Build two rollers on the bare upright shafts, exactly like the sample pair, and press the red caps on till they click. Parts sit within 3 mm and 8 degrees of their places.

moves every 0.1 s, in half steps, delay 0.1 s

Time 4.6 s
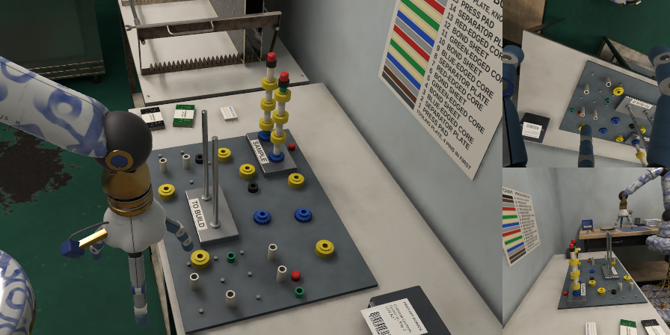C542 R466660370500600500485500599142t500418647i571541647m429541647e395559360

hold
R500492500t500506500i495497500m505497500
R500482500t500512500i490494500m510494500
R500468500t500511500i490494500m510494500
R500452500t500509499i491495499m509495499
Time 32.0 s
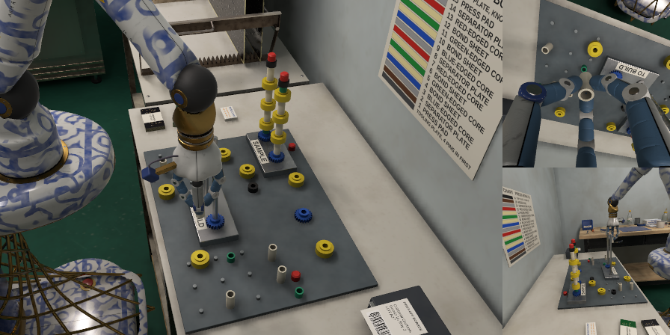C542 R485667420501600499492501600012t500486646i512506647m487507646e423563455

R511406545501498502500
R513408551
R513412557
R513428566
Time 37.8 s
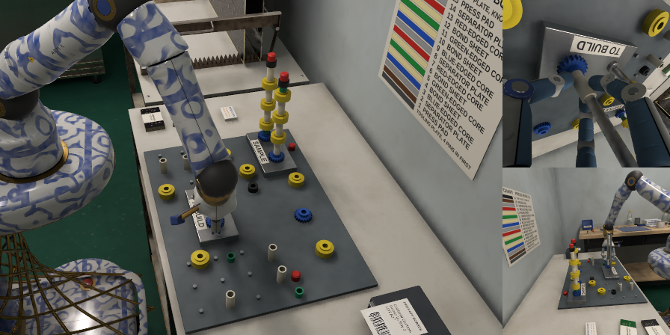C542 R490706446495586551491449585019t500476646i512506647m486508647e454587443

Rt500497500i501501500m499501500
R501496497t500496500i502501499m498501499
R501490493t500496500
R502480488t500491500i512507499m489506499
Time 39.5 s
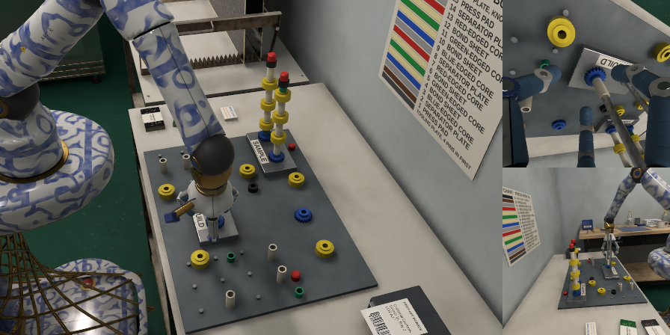C542 R488699432495595529484470594065t500459646i535520646m465520646e448579448

R472524486489498509500e500502485
R459536476481498512500e495500467
R458540468476496510500e491500458
R468540470474492505500e489502455
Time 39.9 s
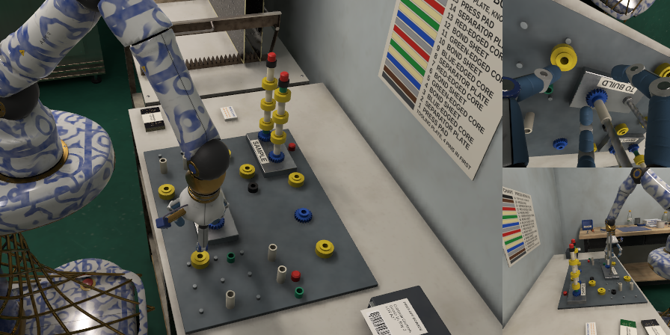C542 R480706427487598517484481597065t500459646i535520646m465520646e447580442

R487534475476490495500e486502456
R505526487481488486500e485500459
R517516499486488482500e484500463
R522508506493492483500e486498471
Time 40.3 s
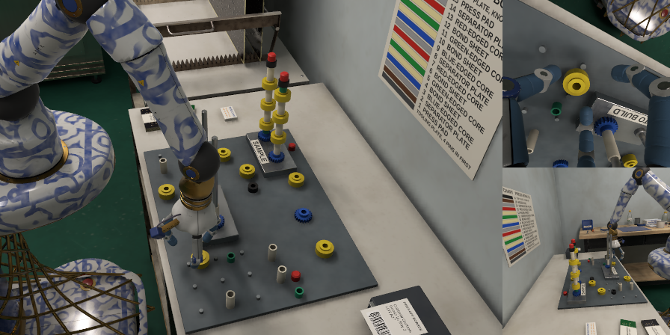C542 R480712423494600502475497597065t500459646i535520646m465520646e444580433

R518502506496494486500e490500482
R508500503e494500492
R503500501
hold
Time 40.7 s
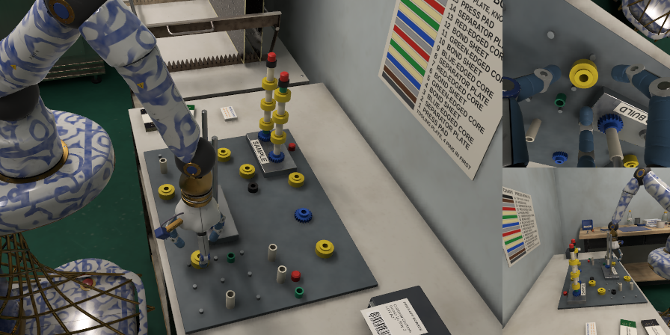C542 R483713424500600500473500596065t500459646i535520646m465520646e443580430

hold
R499506498m501500500
R500512496t500504500i496498500m504498500
R501518497
R499524498t500504500m504497500
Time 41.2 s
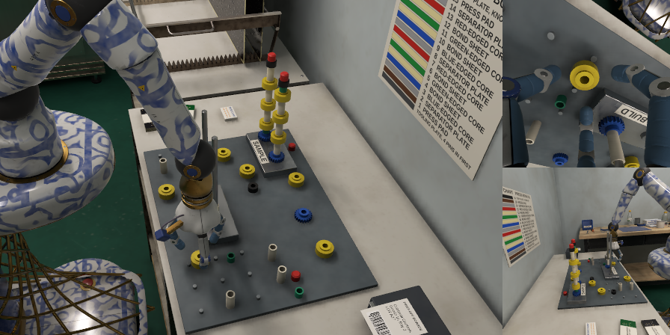C542 R483714424500600500473500596061t500461646i533520646m467519646e444581430

R498526501t500504500i497498500m504498500
R500522500t500504500i497498500m504498500
R500516500t500504500i497498500m504498500
R500512500t500504500i497498500m504498500
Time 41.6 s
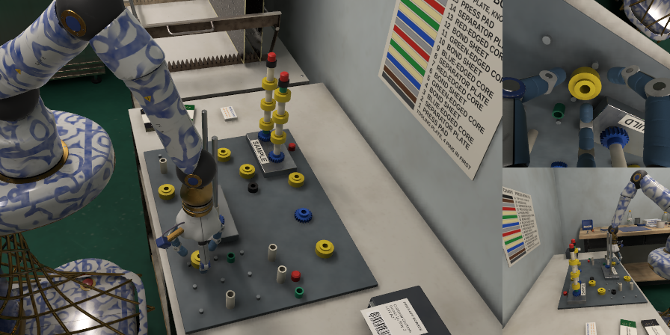C542 R483720424500600500473500596051t500466646i530517646m472517646e447585429

Rt500504500i497498500m504498500
Rt500504500i497498500m504498500
Rt500504500i497498500m504497500
Rt500504500i497498500m504497500
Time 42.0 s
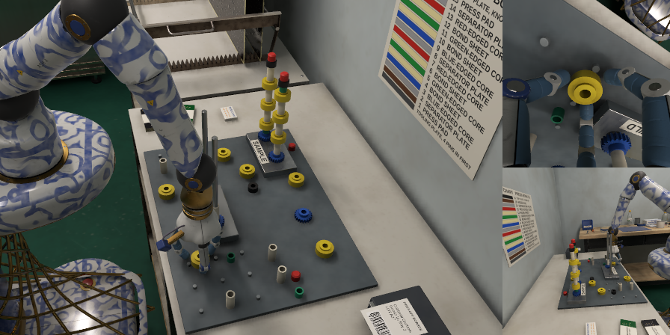C542 R483721424500600500473500596041t500471646i526515646m476514646e448585429

Rt500504500i497498500m504497500
Rt500499500i497498500m499500500
Ri497498501
Ri497498501
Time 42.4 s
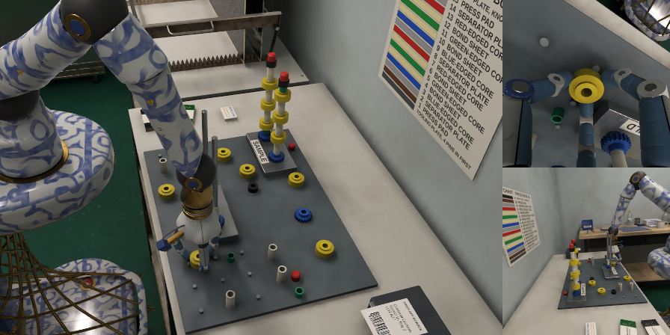C542 R483721424500600500473500596037t500473646i523513646m478513647e448585429

Ri496498500
Ri495497500
Rt500502500i497498499m503499499
Rt500506498i494496497m507496497
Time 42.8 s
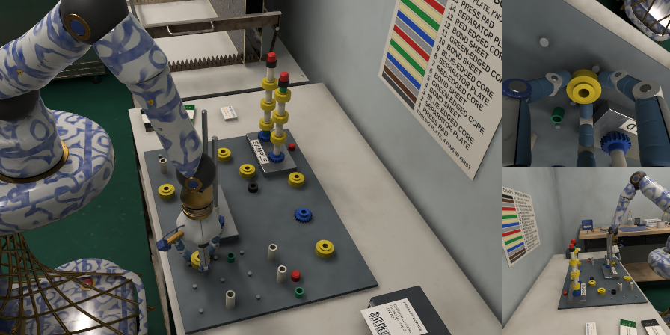C542 R483721424500600500473500596036t500471646i519512647m477513647e448585429

Ri496496497
Rt500507498i495496497m506496498
Rt500507498i493495497m507496498
Rt500508497i492494496m508495497
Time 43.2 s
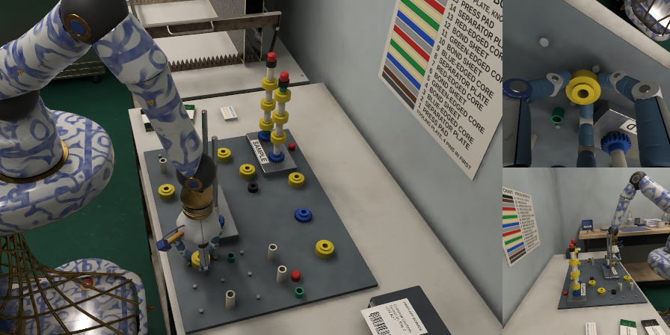C542 R483721424500600500473500596033t500473646i519511646m479512646e448585429

Rm508494497
R500496500i492493496
R500474500m507494497
R501446502
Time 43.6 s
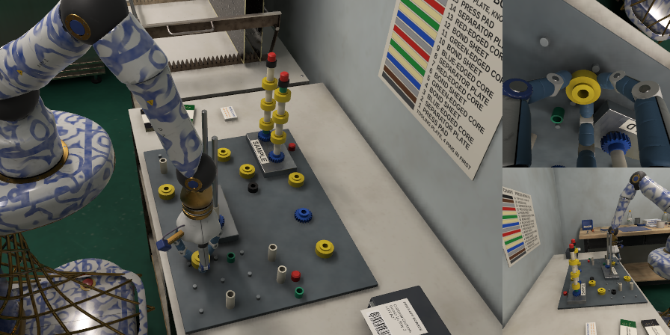C542 R483720424500600500473500596032t500473646i519511646m480512646e446584429

R502420504500502500500
R504406505500504500500
R505400507500506500500t500510497i491492496m509493496
R506398508500506500500t500511496i490491495m511492495
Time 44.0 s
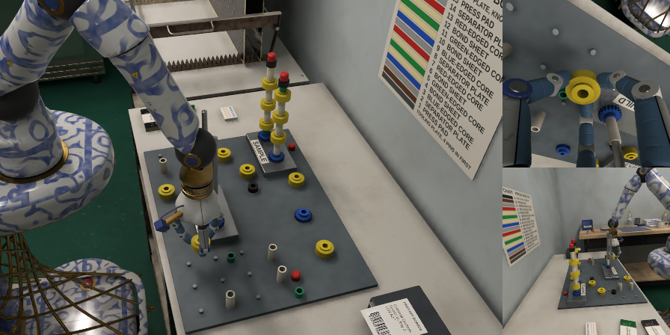C542 R483702424500600499475501597032t500472646i519511646m480512646e434572433

R507398512503506501500t500512496i489491495
R509398511503508501500
R507400512501508502500
R507400517501508502500m510492495
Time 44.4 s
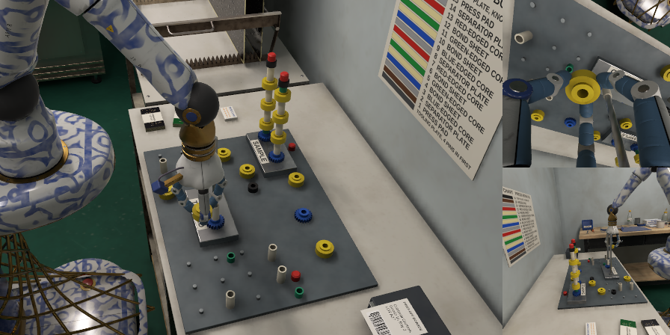C542 R485680427501600500480500598032t500472646i518510646m480512646e422564440

R509400520500508500500
R508402525500506500500
R510406533501506502500
R511412541503508501500i490491494m510491495
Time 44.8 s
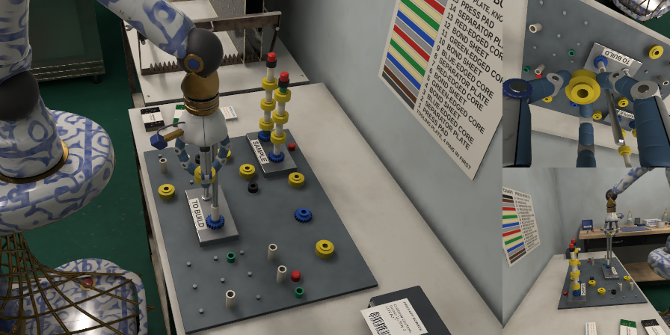C542 R486658432501600499485501599032t500472646i518510646m480511646e414560447

R512428549
R512450554501504502500
R510480550501504502500
R509506542
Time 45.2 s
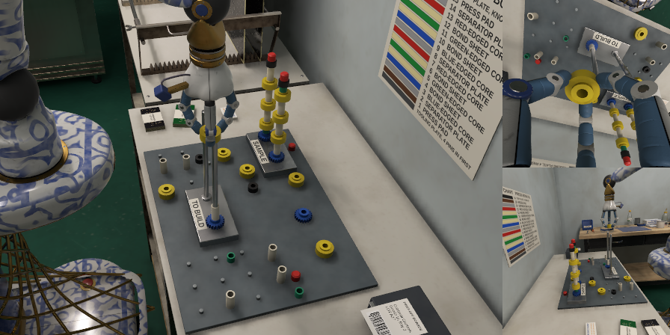C542 R489645442500600500489500599032t500472646i518510646m480511646e411559450

R505522526t500510496i493492496m508493496
R503528512t500509497i496493497m506495497
R502518504
R500506500t500510496
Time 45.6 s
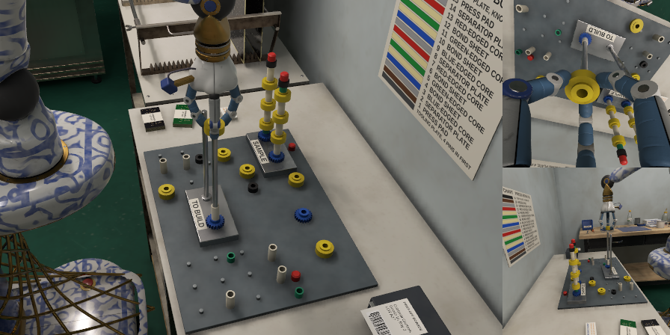C542 R490649447500600500490500599032t500472646i519510646m480511646e413560450

Rm505494497
hold
R500500500
R500504500500502500500
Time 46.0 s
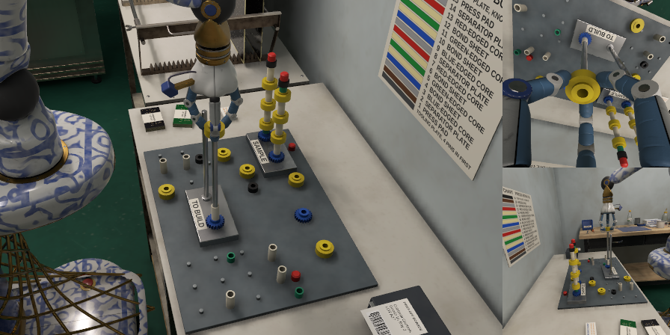C542 R490649447500600500490500599032t500472646i519510646m480511646e413560450

R501508502
R501510502
R500510500
R500508500
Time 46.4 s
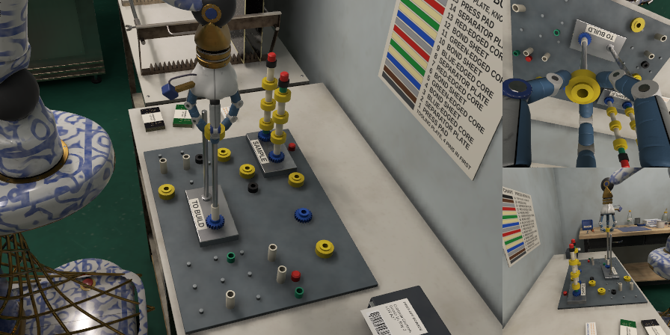C542 R490652447500600500491500600032t500472646i519510646m480511646e414560450

R500508500
R500510500
R500510500
R500510500
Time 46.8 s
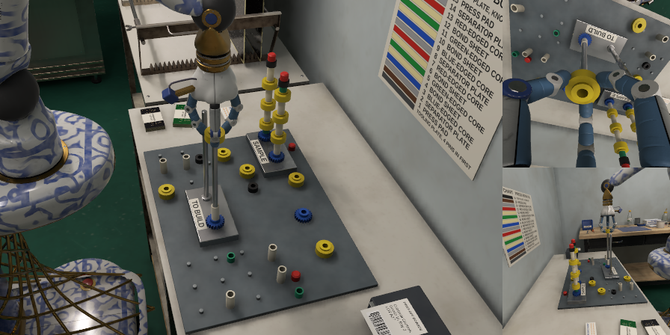C542 R490654447500600500491500600032t500472646i519510646m480511646e415560450

R500510500
Rt500511497m504493498
hold
hold
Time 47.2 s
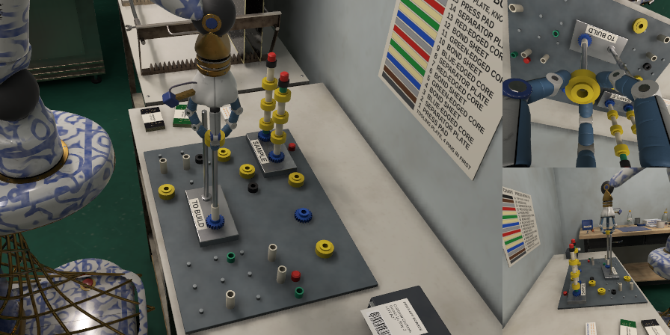C542 R490655447500600500491500600032t500472646i519510646m479511646e415560449

Rt500495499
Rt500496498
R500500500t500496498m505494497
Rt500495499i494496498m505496497
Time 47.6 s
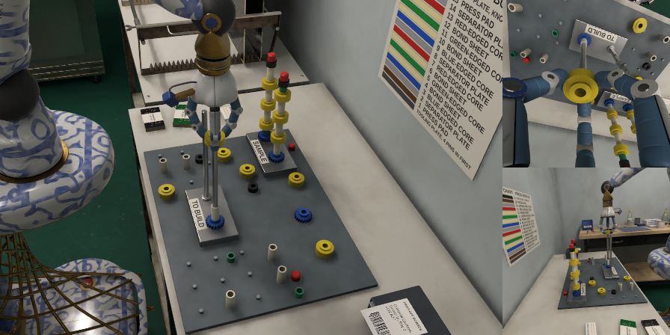C542 R490655448500600500491500600034t500467645i519508646m480508646e415560449

Rt500493500i494497498
Rt500493501m505497498
hold
hold
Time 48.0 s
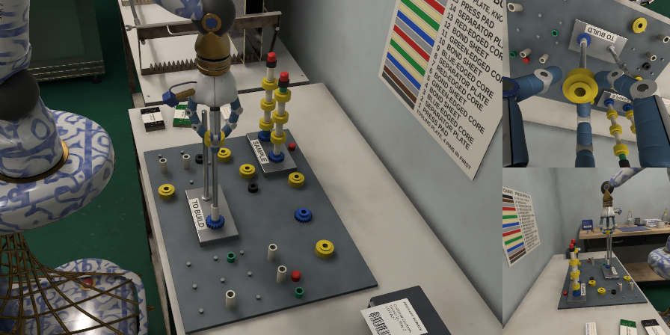C542 R490655448500600500491500600039t500459646i519508646m480508645e415560449

hold
R499512494515500500500
R501528491531500502500
R502546490538500503500
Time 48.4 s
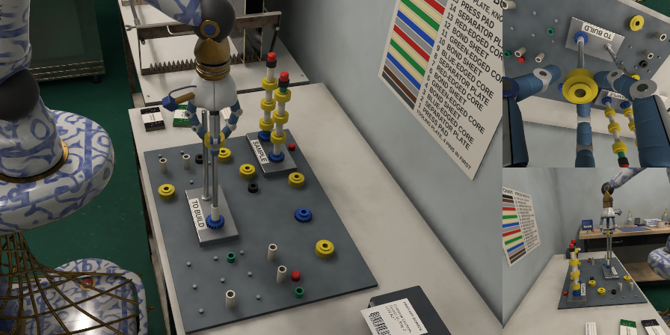C542 R490658448499599512491488599039t500459646i518508646m480508645e417561447

R502558490538500503500
R500564489540500502500
R500566489540500502500
R501568491538500503500
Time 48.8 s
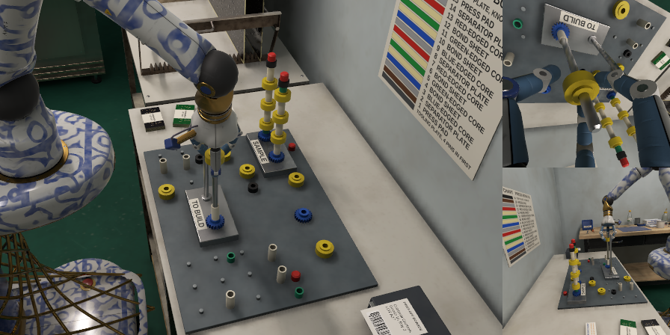C542 R490671448496592540491460591040t500459646i518508646m479509646e426568434

R501568493536502504500
R499568494523502503500
R499568494509500501500
R500570496
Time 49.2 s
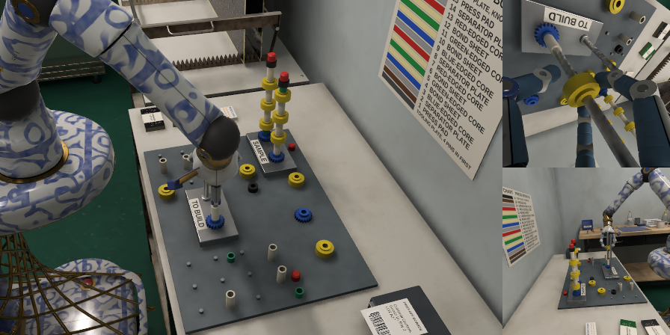C542 R490685448494583556492444583040t500459646i518508646m479509646e435578422

R500570496
R500560496
R500548496
R500532496
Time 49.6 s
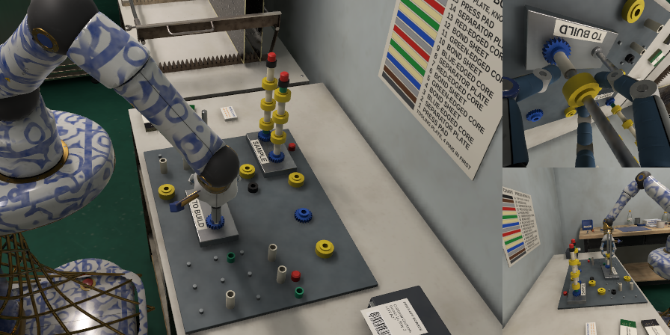C542 R490698448494583556492444582040t500459646i518508646m479509646e440585418

R500518496
hold
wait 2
R500502496t500501500i497498499m503498499
R500504496t500501500i500499500m501500500
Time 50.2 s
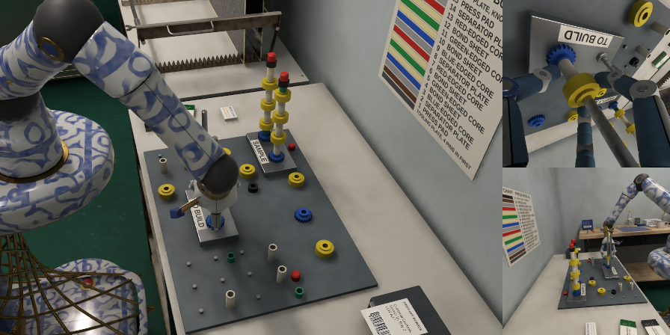C542 R490700448494583556492444582040t500459646i518509646m479509646e441586417

Rt500499500i501500500m499500500
Rt500497500i502500500m499500500
R500496496t500496500i502501499m498500499
R501490491t500496500i502501499m498500499
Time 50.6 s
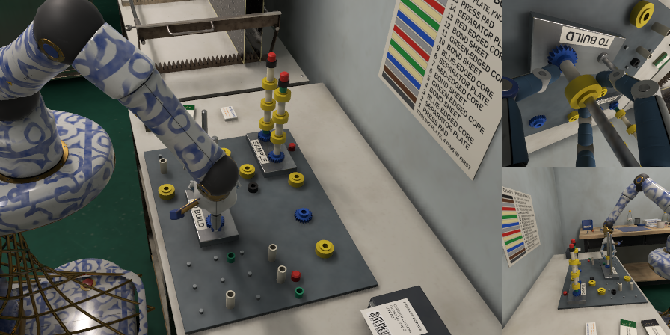C542 R490700447494583556492444583045t500457646i521510647m477511646e441586417

R501482487t500494501i510506500m490506500
R503474481497500499500t500496501i515510500m486509500
R513464469491502499500t500499501i514510500m488509500
R524460455484506498500t500502500i507505500m495505500
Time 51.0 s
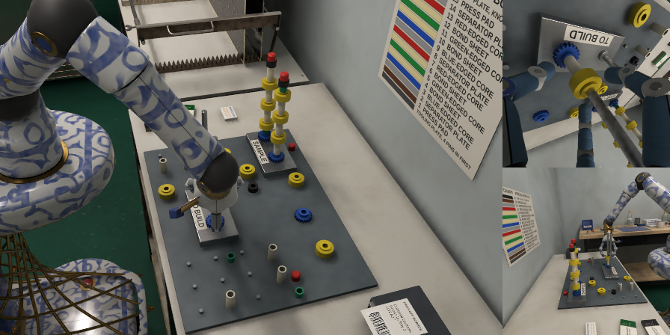C542 R491695442495585553493447584068t500452647i534519647m465519646e439583418

R543462449475508498500t500504500i501501500m500501500
R560470453470508500500t500504500
R574482464467508499500t500505500
R578498473465508500500t500504500m501500500
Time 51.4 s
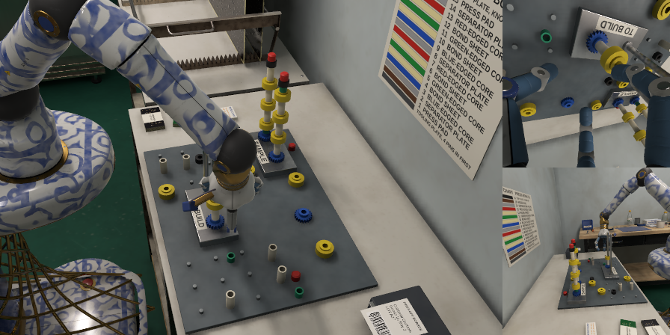C542 R503689432499594535497465594067t500457647i535520647m464520646e441581426

R576520481465510500500
R575540488465510500500
R562560493467508499500
R547574498470508500500
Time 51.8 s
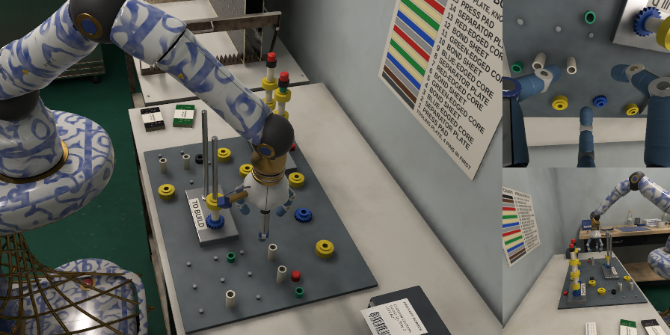C542 R519697428500599511504489599065t500459647i535520647m465520646e453589434

R528570499478506499500
R511556500488502498500
R500530500
R498510501497500499500
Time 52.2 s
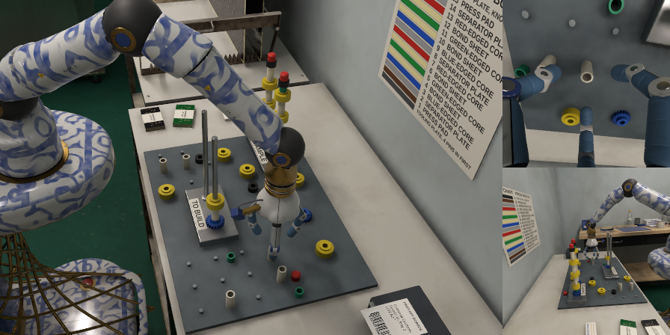C542 R522708427500600501507499600065t500459647i535520647m465520646e460595439

hold
hold
R500506500t500503500i498499500m502499500
R501514502t500505500i496498500m504498500
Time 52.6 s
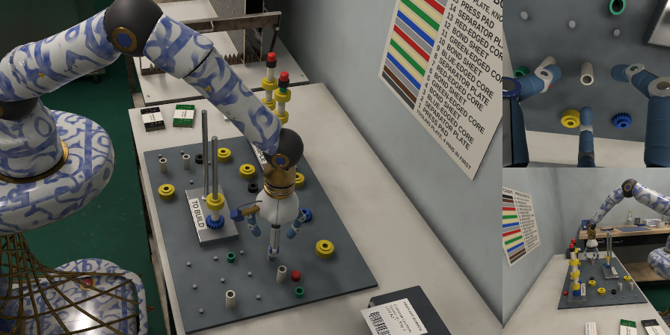C542 R522709427500600500507500600064t500460647i535520647m465520646e460596439

R501520502t500505500i496498500m504498500
R500522500t500505500i496498500m504498500
R500524500t500505500i496498500m504498500
R498524501t500505500i496498500m504497500
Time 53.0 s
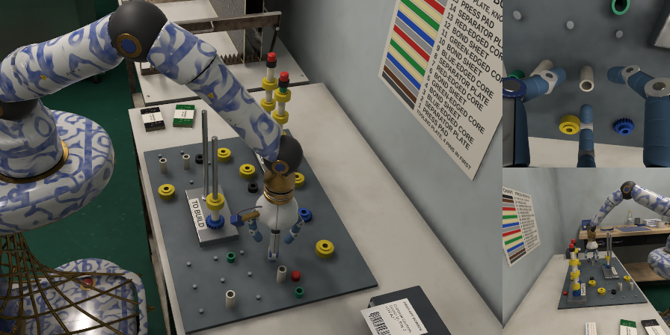C542 R522714427500600500507500600053t500467647i530517647m470518646e462598439

R498518501t500505500i496498500m504498500
R500510500t500505500i496497500m504498500
Rt500505500i496497500m504498500
R500502500t500505500i496498500m504498500
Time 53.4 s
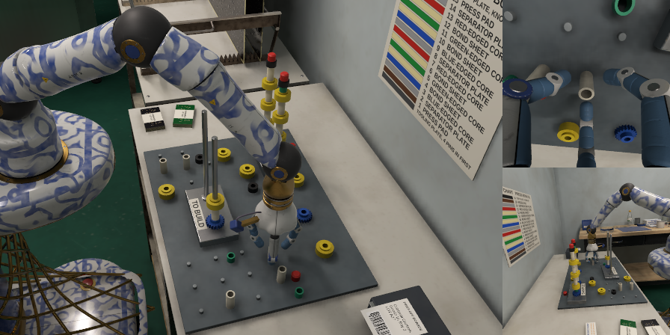C542 R522717427500600500507500600041t500473647i525514647m474515646e462600439

Rt500505500i496498500m504497500
Rt500505500i496498500m504497500
Rt500505500i496498500m504498500
Rt500505500i496498500m504498500
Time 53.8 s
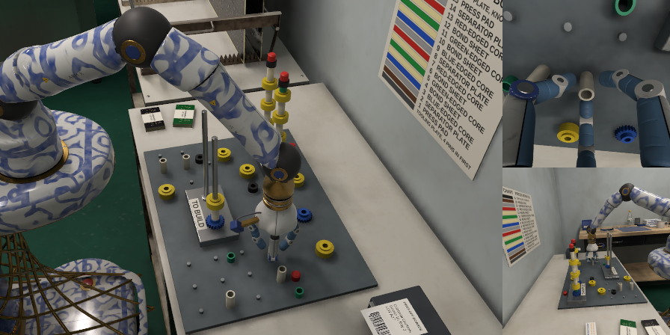C542 R522717427500600500507500600030t500479647i521512647m479512646e463600439

Rt500505500i496498500m504498500
Rt500505500i496497500m504498500
Rt500505500i496497500m504497500
Rt500505500i496497500m504497500
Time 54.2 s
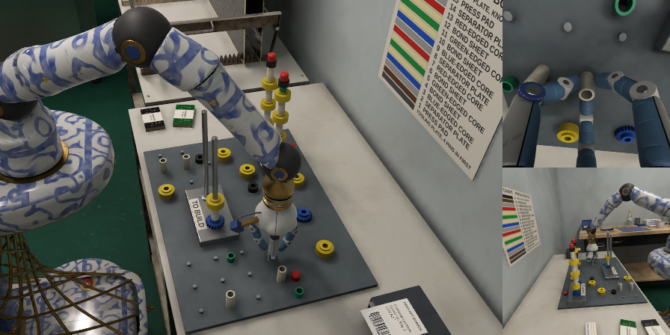C542 R522717427500600500507500600018t500486647i516509647m484510646e462600439

Rt500505500i496498500m504497500
Rt500501500i495498500m502499500
Rt500504497i495497497m505497497
Rt500508495i490494494m510494494
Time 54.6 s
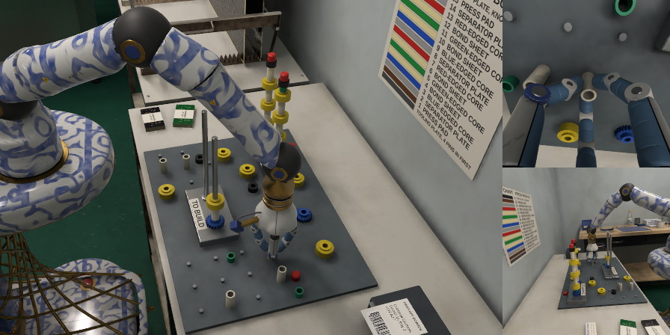C542 R522717427500600500507500600014t500488647i514508647m485508647e462600439

Rt500512494i487492492m514492492
Rt500511495
R500494500t500510495m513493493
R498472501i486493492
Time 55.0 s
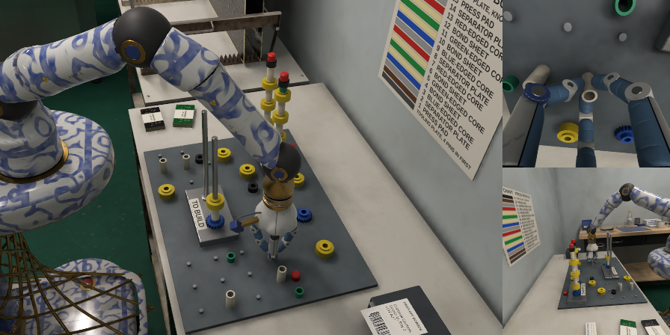C542 R522716427500600500507500600012t500490646i514507646m486507646e462600439

R496444502
R492418506
R487404510
R481398512
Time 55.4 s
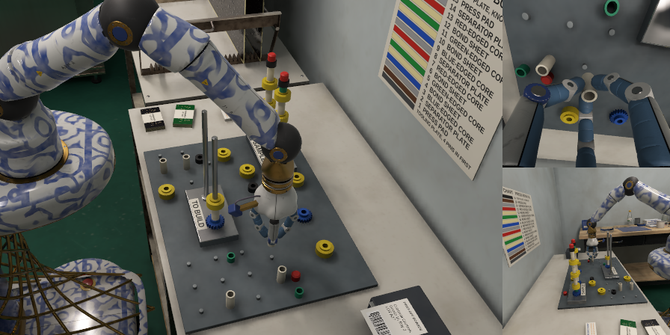C542 R520700429501600500506500600012t500490646i513508646m486507646e456589440

R479396513e455442521
R478398514
R474400515501498502500
R472400516501494502500i487492492m514494493
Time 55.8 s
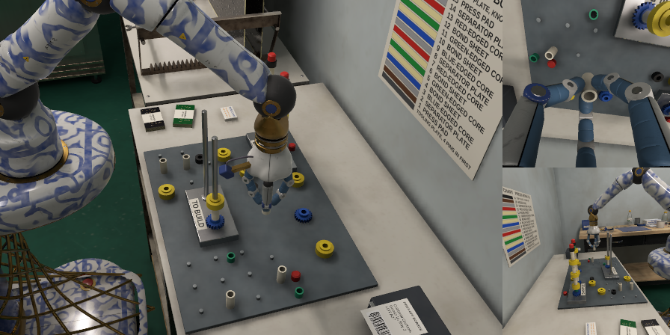C542 R515678432501600500506500600012t500490646i513508646m486507646e445577444

R470400517501492502500
R468402518501492502500
R465402519501490502500
R458406524501490502500
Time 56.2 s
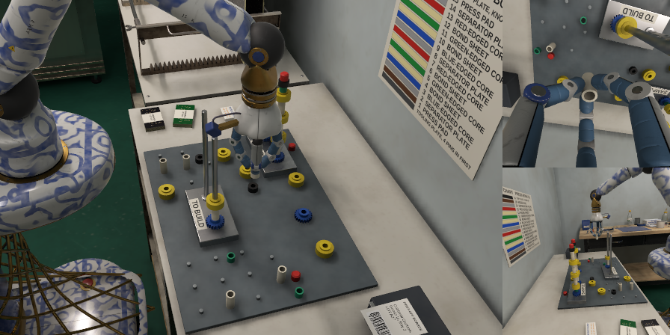C542 R508657436501600500499500600012t500490646i514507646m487508646e432568448

R451412527501490502500
R443428531501492502500
R440448532501492502500
R445478530501494502500i485493492m513494493
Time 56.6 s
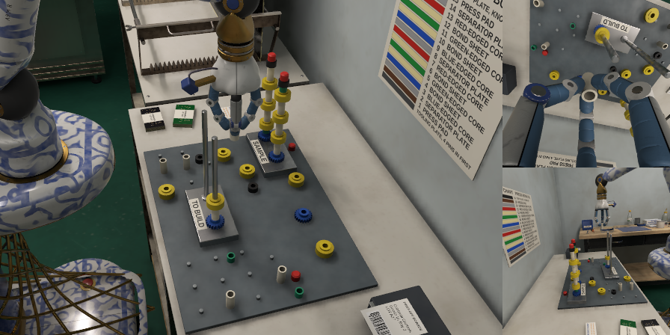C542 R496641442501600500493500600012t500490646i514507646m487508646e417561452

R458506524501496502500
R476524515
R490528507
R496518502
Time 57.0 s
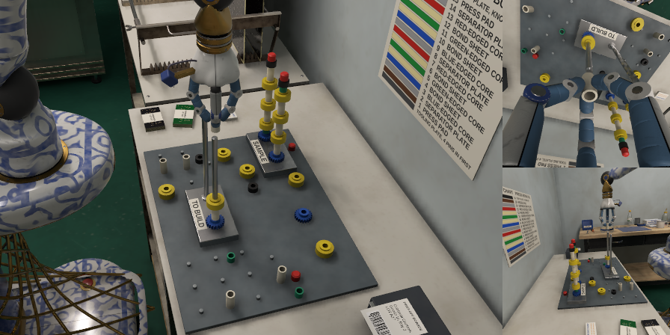C542 R490645446500600500491500600012t500490646i514507646m487508646e413559453

hold
R500500500
hold
R500500500
R499504498
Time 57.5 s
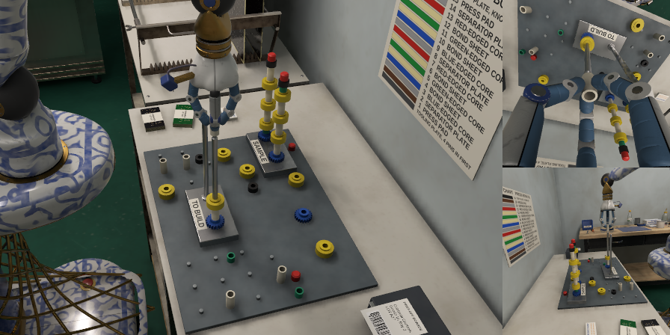C542 R490645446500600500491500600012t500490646i514507646m487508646e413559453

R501508497
R502510499
R500512500
R500512500
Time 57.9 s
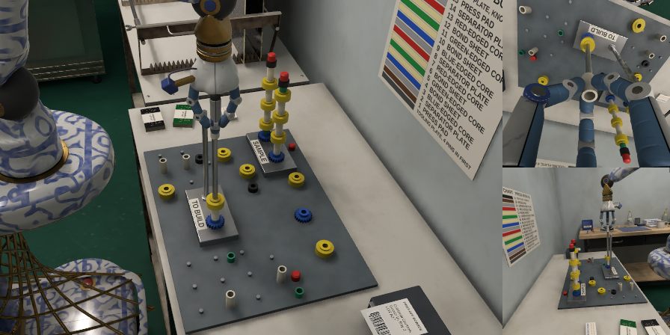C542 R490648445500600500491500600012t500490646i514507646m487508646e414559453

R500510500
R500510500t500508496i485494492
R500510500
R500510500
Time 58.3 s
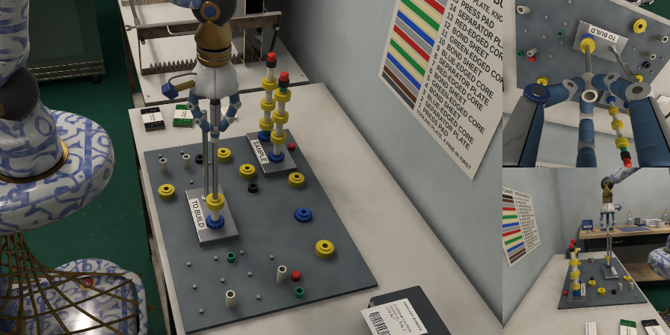C542 R490650445500600500491500600012t500490646i514508646m487508646e414560453

R500510500
hold
hold
hold
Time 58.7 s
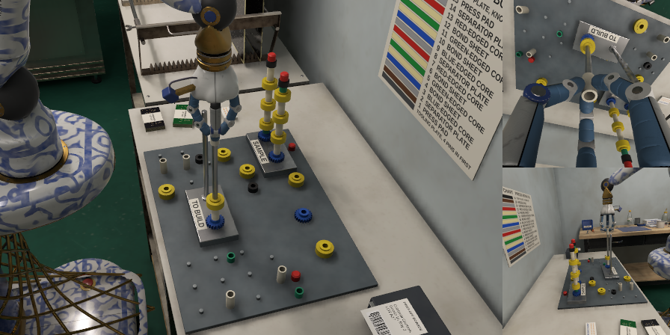C542 R490651445500600500491500600012t500490646i514508646m487508646e415560453

Rt500496499i491496495m508496496
hold
Rt500496499i491497496
Rt500496499
